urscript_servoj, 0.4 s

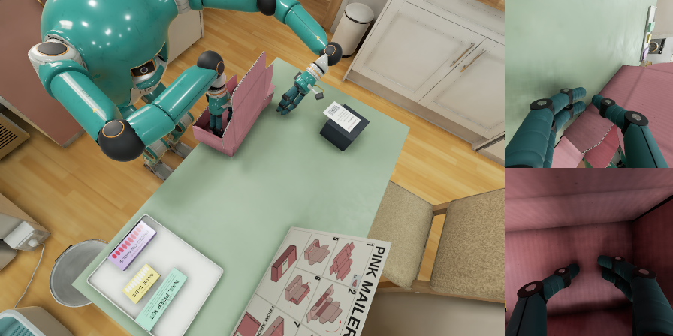R joints 122 46 -73 111 -99 94 -1, 492 -24 20, 26 -5 -96, 4 -100 6, 29, tips 0 -22 144, 12 20 146, -12 26 145. L joints 115 61 -83 56 -31 85 -93, 614 147 45, -24 -73 -64, -21 -61 77, 8, tips 0 13 146, 12 -12 146, -12 -12 146. Torso joints 304. Base. Camera 764 -424 717, -15 41 -90, 84 53 10
servoj([2.1240, 0.8087, -1.2783, 1.9452, -1.7260, 1.6447, -0.0197]) # right
rq_move(197) # right
set_thumb([0.000, -0.022, 0.144]) # right
set_index([0.012, 0.020, 0.146]) # right
set_middle([-0.012, 0.026, 0.145]) # right
servoj([2.0043, 1.0636, -1.4463, 0.9802, -0.5454, 1.4759, -1.6277]) # left
rq_move(239) # left
set_thumb([0.000, 0.013, 0.146]) # left
set_index([0.012, -0.012, 0.146]) # left
set_middle([-0.012, -0.012, 0.146]) # left
set_torso([0.304])
set_base([0.000, 0.000, 0.0000])

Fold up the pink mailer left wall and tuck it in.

servoj([2.1071, 0.8027, -1.2992, 1.9423, -1.7416, 1.6383, -0.0192]) # right
rq_move(228) # right
set_thumb([0.000, -0.020, 0.144]) # right
set_index([0.012, 0.019, 0.145]) # right
set_middle([-0.012, 0.022, 0.145]) # right
servoj([1.9510, 1.1254, -1.4176, 1.0568, -0.5004, 1.4323, -1.6347]) # left
set_middle([-0.012, -0.013, 0.147]) # left
set_base([0.000, 0.000, -0.0001])
